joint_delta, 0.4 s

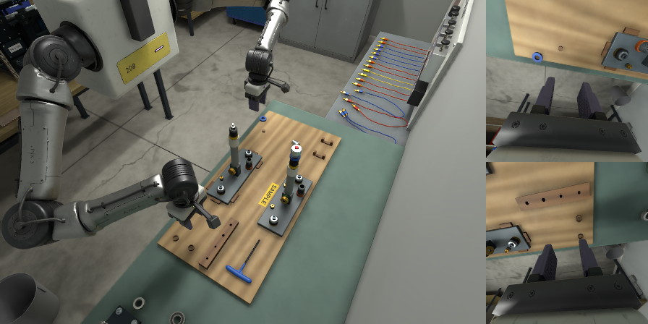R joints 34 50 -45 118 60 -101 51, 425 -275 159, 0 1 -100, 0 -100 -1, 40. L joints 76 57 -104 132 67 -77 78, 352 231 167, 0 0 -100, 0 -100 0, 41. Torso joints 470. Base. Camera 754 -534 865, -33 54 -77, 86 51 -1

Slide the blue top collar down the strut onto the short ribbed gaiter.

R500500500500500499500500 L428589464446424596392500 B500500500
